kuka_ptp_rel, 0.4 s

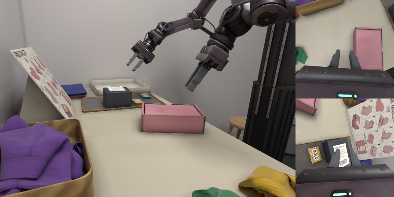R joints -14 52 -11 103 -23 -16 -18, 509 -295 192, 69 28 -66, 72 -16 68, 26. L joints 9 40 -36 109 -42 -51 66, 465 123 182, 46 -21 -87, -42 -91 0, 26. Torso joints 917. Base. Camera 793 573 290, -38 -88 -27, -92 39 4

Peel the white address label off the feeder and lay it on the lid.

R: PTP_REL {A1 -1.75, A2 5.10, A3 1.13, A4 -10.04, A5 3.23, A6 23.04, A7 -13.35}
L: PTP_REL {A1 -0.01, A2 0.01, A3 0.07, A4 0.07, A5 -0.13, A6 -0.03, A7 0.09}
